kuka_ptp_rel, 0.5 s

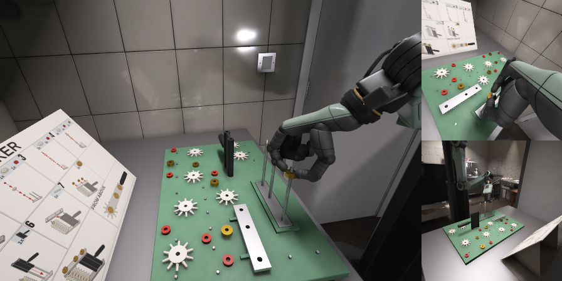R joints -36 -5 125 -36 -101 82, 473 144 160, 21 19 -96, 60 -80 -3, 8, tips 23 36 129, 24 73 131, 8 53 81, -14 49 72. Torso joints 816. Base. Camera 631 481 422, 2 -89 -46, -100 0 -4

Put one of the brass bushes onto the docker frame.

PTP_REL {A1 0.05, A2 -2.39, A3 -7.15, A4 0.71, A5 7.77, A6 5.58}
GRIP(4.8)
